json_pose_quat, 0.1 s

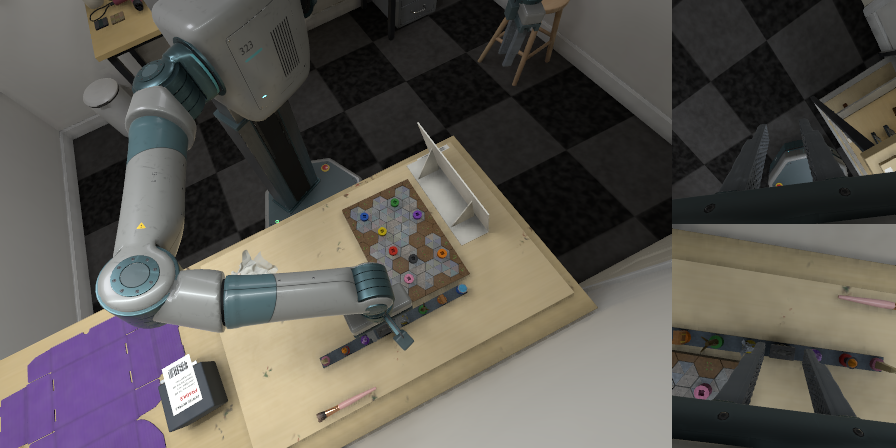R 696 -322 932, 19 -9 -98, -42 -91 0, 51. L 519 537 977, 1 -1 -100, 64 -77 1, 42. Base. Camera 720 -365 1700, -34 22 -91, 77 63 -14
{"right": {"position": [0.696, -0.322, 0.932], "rotation": [0.023, 0.971, -0.214, 0.104], "gripper": 0.051}, "left": {"position": [0.519, 0.537, 0.977], "rotation": [0.004, 0.940, 0.341, 0.001], "gripper": 0.042}, "base": [0.000, 0.000, 0.000]}

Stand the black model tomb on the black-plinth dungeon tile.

{"right": {"position": [0.696, -0.321, 0.899], "rotation": [0.022, 0.971, -0.214, 0.105]}}
